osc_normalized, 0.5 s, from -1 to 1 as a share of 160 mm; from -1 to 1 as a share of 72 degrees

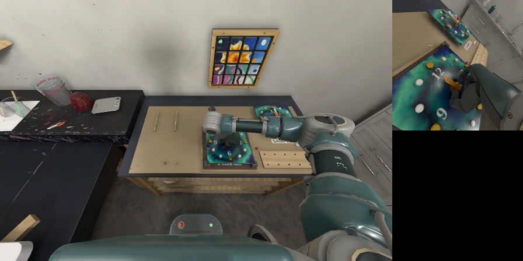R 469 -166 857, 0 1 -100, 13 -99 -1, 11, tips 20 29 107, 19 65 108, 7 44 64, -10 41 57, -21 41 52. Base. Head 0 54. Camera 125 -3 1442, 59 0 -81, 0 -100 0

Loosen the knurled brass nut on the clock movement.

[0.001, -0.001, 0.000, 0.001, 0.000, 0.061, 1.00, 0.000, 0.000, 0.000, 0.000, 0.000, 0.000, 0.000, 0.006, -0.010, 0.003, 0.015, -0.009, -0.002, 0.006, -0.004, 0.000, 0.000, 0.000, 0.000, 0.000]
